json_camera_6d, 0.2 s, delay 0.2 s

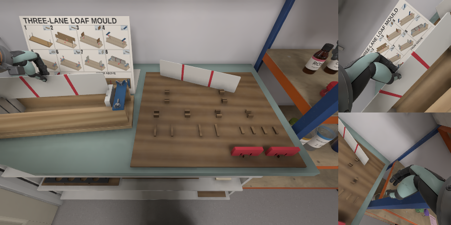R 400 -121 347, 0 65 76, 17 -75 64, 21, tips 13 22 105, 20 56 105, 6 56 105. L -389 -110 474, -4 51 86, -1 86 -51, 0, tips 13 -34 103, 17 -43 105, 3 -42 105. Base. Head 0 40. Camera 468, 0 -65 -76
{"right": {"position": [0.400, -0.121, 0.347], "rotation": [-0.985, -0.130, 0.112, 0.172, -0.752, 0.636], "gripper": 0.021, "thumb": [0.013, 0.022, 0.105], "index": [0.020, 0.056, 0.105], "middle": [0.006, 0.056, 0.105]}, "left": {"position": [-0.389, -0.110, 0.474], "rotation": [0.999, 0.024, 0.031, -0.005, 0.862, -0.507], "gripper": 0.000, "thumb": [0.013, -0.034, 0.103], "index": [0.017, -0.043, 0.105], "middle": [0.003, -0.042, 0.105]}, "base": [0.000, 0.000, 0.000], "head": [0.000, 0.699]}

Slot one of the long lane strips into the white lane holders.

{"right": {"position": [0.399, -0.121, 0.347], "rotation": [-0.985, -0.131, 0.111, 0.172, -0.752, 0.637], "gripper": 0.021, "thumb": [0.013, 0.022, 0.105], "index": [0.020, 0.056, 0.105], "middle": [0.006, 0.057, 0.105]}, "left": {"position": [-0.389, -0.085, 0.504], "rotation": [1.000, 0.016, 0.021, -0.003, 0.864, -0.503], "gripper": 0.000, "thumb": [0.014, -0.066, 0.084], "index": [0.016, -0.019, 0.091], "middle": [0.005, -0.028, 0.096]}, "base": [0.000, 0.000, 0.000], "head": [-0.001, 0.699]}
